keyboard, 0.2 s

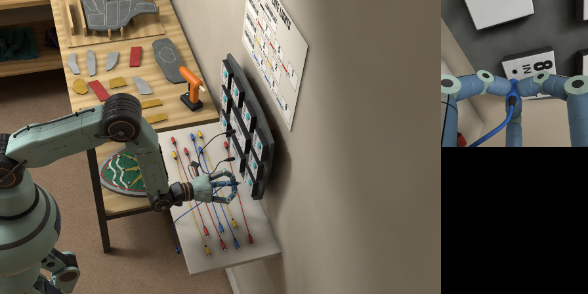R 128 1468 1177, 95 8 31, 28 -70 -66, 8, tips 0 -13 131, 9 5 131, -11 5 132. Base. Camera 2425, 4 74 67, 100 -5 0

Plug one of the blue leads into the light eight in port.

> d8 f1 w2 e1 l2 x8 index 0 -1 -1 middle 1 0 -2
